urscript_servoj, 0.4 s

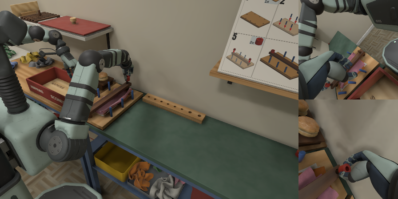R joints 140 -11 12 72 -5 -28 1, 636 -12 109, 0 4 -100, 94 34 2, 20, tips 13 22 105, 20 54 106, 6 56 105, -8 37 47. L joints 156 46 55 114 34 -55 -80, 367 109 195, -1 -1 -100, 0 100 -1, 20, tips 13 -22 105, 17 -56 105, 4 -55 105, -10 -56 102. Torso joints 523. Base. Camera -166 -685 694, 68 44 -58, 55 -83 2
servoj([2.4406, -0.1962, 0.2117, 1.2637, -0.0821, -0.4883, 0.0217]) # right
rq_move(191) # right
set_thumb([0.013, 0.022, 0.105]) # right
set_index([0.020, 0.054, 0.106]) # right
set_middle([0.006, 0.056, 0.105]) # right
set_ring([-0.008, 0.037, 0.047]) # right
servoj([2.7274, 0.7960, 0.9642, 1.9886, 0.5877, -0.9660, -1.4034]) # left
rq_move(191) # left
set_thumb([0.013, -0.022, 0.105]) # left
set_index([0.017, -0.056, 0.105]) # left
set_middle([0.004, -0.055, 0.105]) # left
set_ring([-0.010, -0.056, 0.102]) # left
set_torso([0.523])
set_base([0.000, 0.000, 0.0000])

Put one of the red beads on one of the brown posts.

servoj([2.4351, -0.1958, 0.2096, 1.2659, -0.0825, -0.4810, 0.0196]) # right
rq_move(239) # right
set_thumb([0.016, 0.045, 0.097]) # right
set_index([0.018, 0.042, 0.101]) # right
set_middle([0.005, 0.044, 0.100]) # right
set_index([0.017, -0.056, 0.106]) # left
set_middle([0.003, -0.055, 0.105]) # left
set_base([0.000, 0.000, -0.0001])
